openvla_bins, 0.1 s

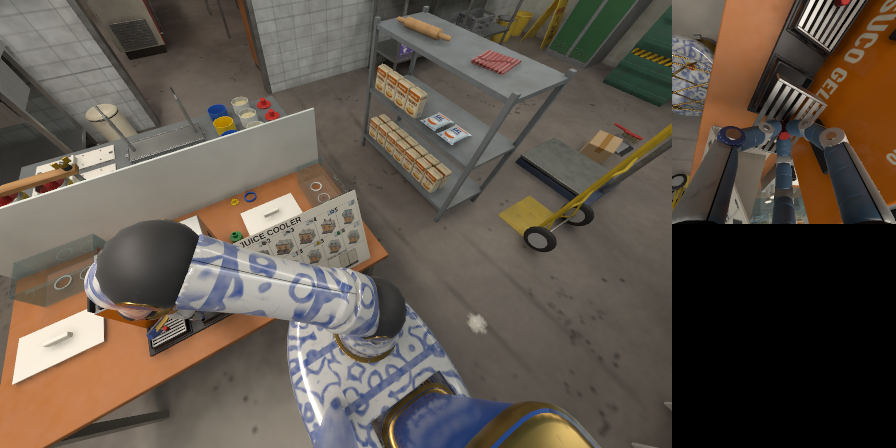R -408 236 722, -4 31 95, -47 -85 25, 8, tips 0 -12 146, 9 6 146, -12 6 147. Base. Camera 878, 0 -55 -84

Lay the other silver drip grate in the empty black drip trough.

128 130 131 128 128 128 0 128 128 128 128 128 128 128 128 128 128 128 128
